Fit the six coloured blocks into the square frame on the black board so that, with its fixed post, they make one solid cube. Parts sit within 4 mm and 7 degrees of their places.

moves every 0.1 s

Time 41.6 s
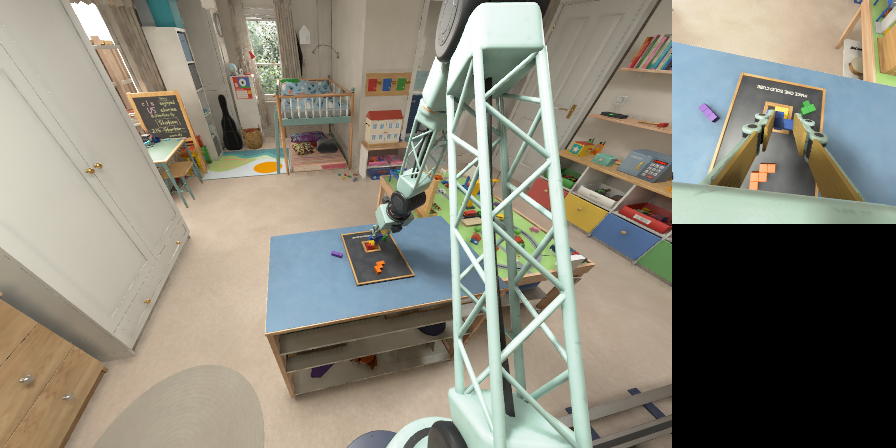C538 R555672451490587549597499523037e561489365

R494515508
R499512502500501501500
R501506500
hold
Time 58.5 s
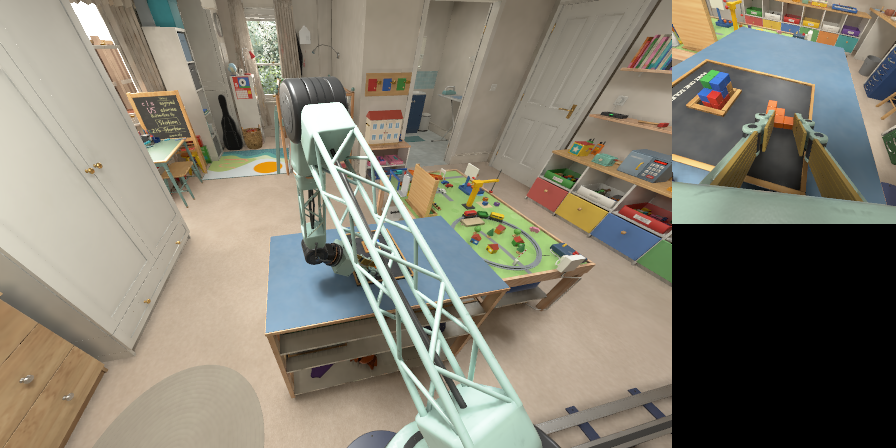C538 R548693415575561526533500406037e492523377

R500471507500496512500
R501473512499494517500
R502475515498493521500
R500478518498491525500
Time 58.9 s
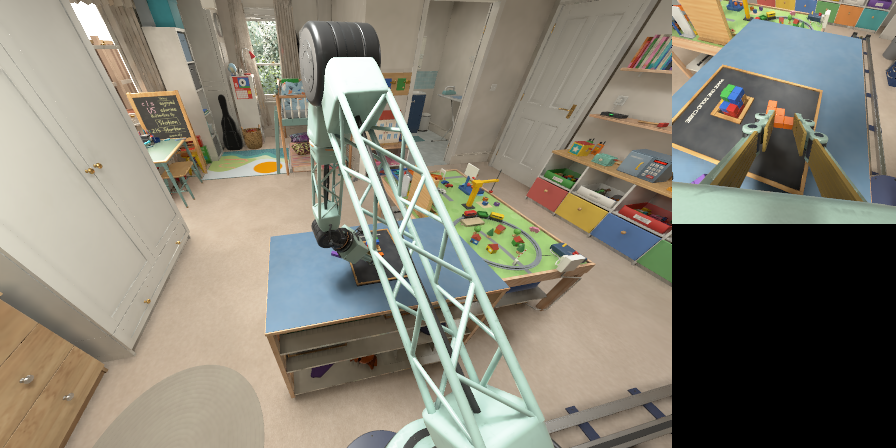C538 R548682419562572531539506408037e508502369

R500480521497489527500
R500482522497488528500
R500484522496487528500
R501487519496487524500
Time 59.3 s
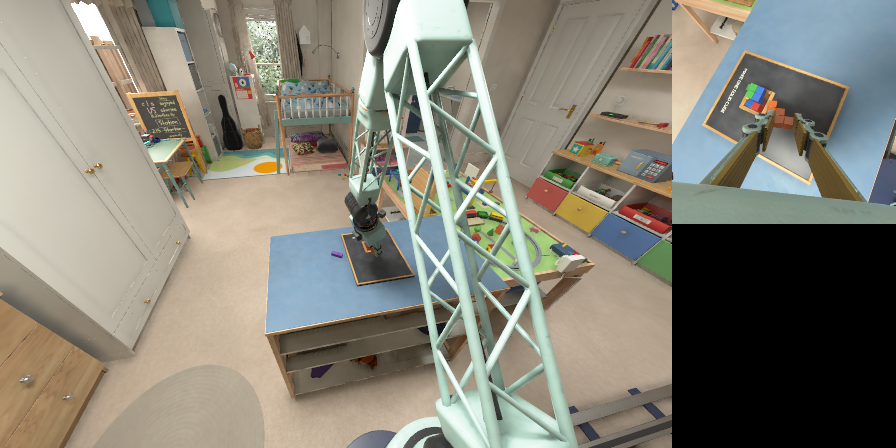C538 R547673429523591534549520415037e535485360

R501490516496488519500
R500491516498489515500
R500491516497490513500
R500491518496487514500
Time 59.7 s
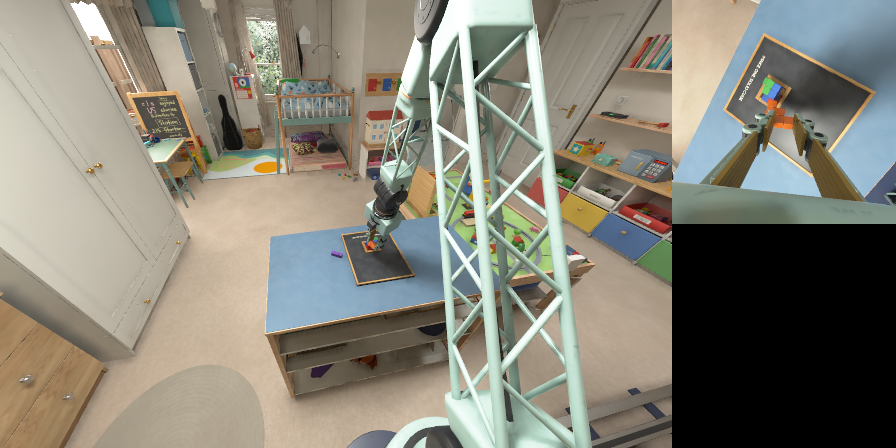C538 R548670435497595532557528423037e551482359

R500490522493482516500
R501491524491477518500
R501491527491474517500
R501492526490471514500
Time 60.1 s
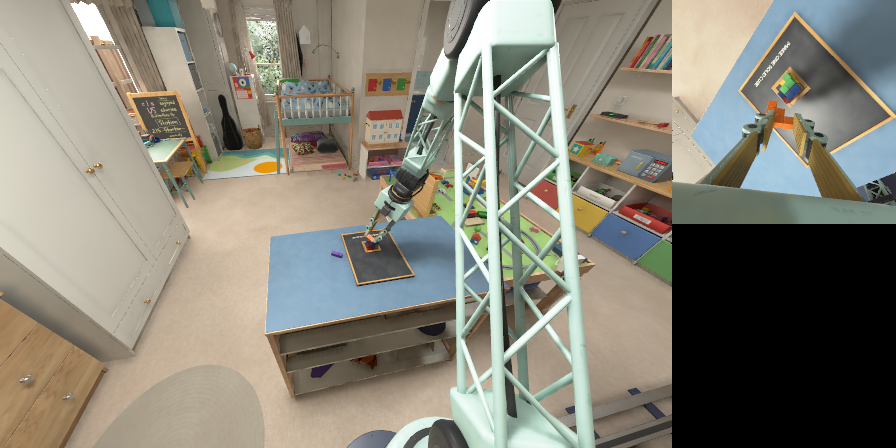C538 R547666444469594514572533439037e566489365

R501495525489470509500
R502497524489470505500
R501498523489471501500
R501500522488472498500
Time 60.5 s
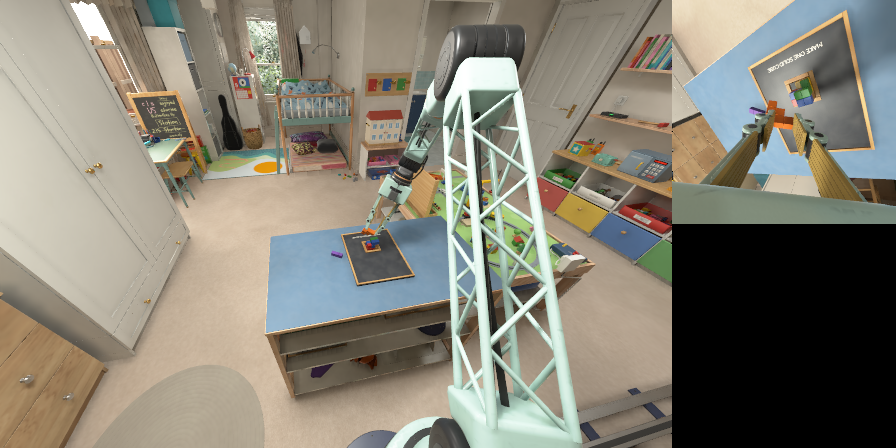C538 R548663453463591483590531469037e569508380

R501501521487473494500
R502503521486474491500
R501504519487477489500
R500506518487480487500
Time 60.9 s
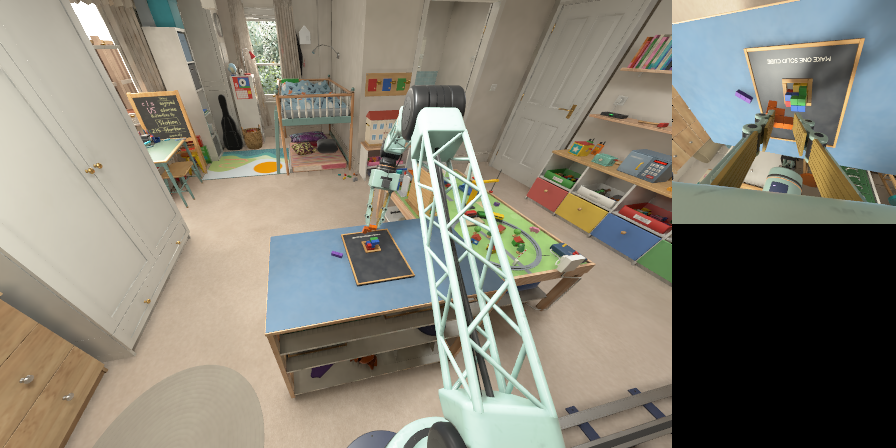C538 R549663461480589458598520496037e559533395

R500508516488483487500
R500512515489486487500
R500514510491490489500
R500514505495495493500
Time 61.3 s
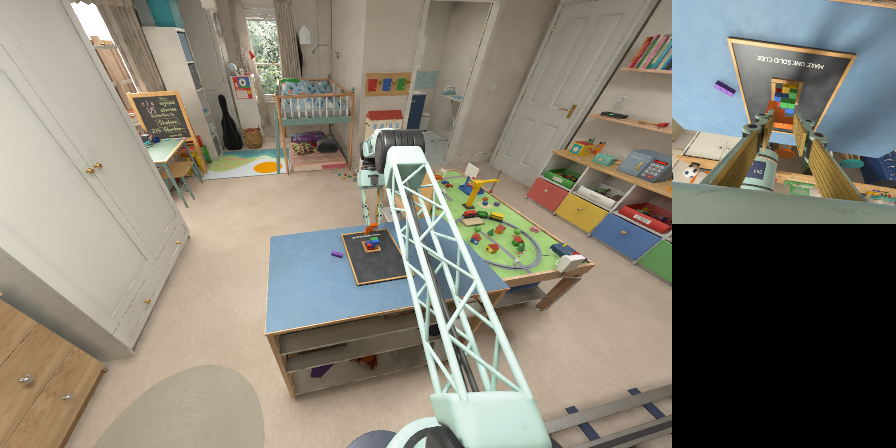C538 R550666468508581442598503517037e547559405

R500511502497498497500
R500507501499499499500
hold
hold
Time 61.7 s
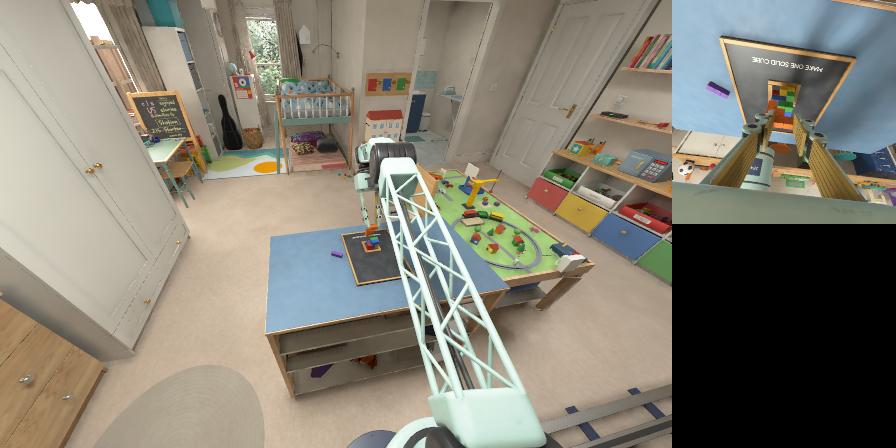C538 R550669469512579440598500519037e545566407

hold
R500501499
R500503499
R500505500
